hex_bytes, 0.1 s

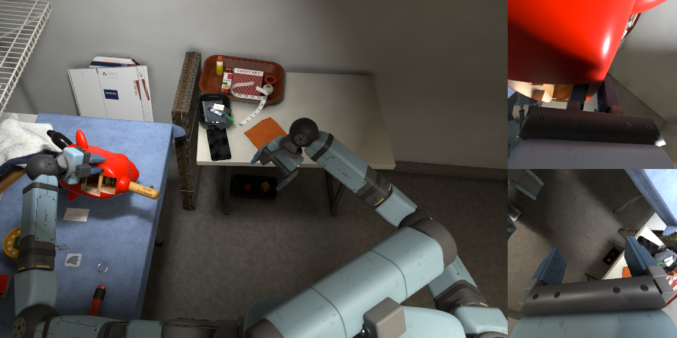R 120 1023 719, -43 89 -13, -71 -25 66, 94. L -385 1082 765, 58 58 56, 23 -78 58, 22. Camera 1291, 6 81 58, 100 -7 0

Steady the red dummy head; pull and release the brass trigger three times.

80180180080080080000076F86983D8067E7818FFF
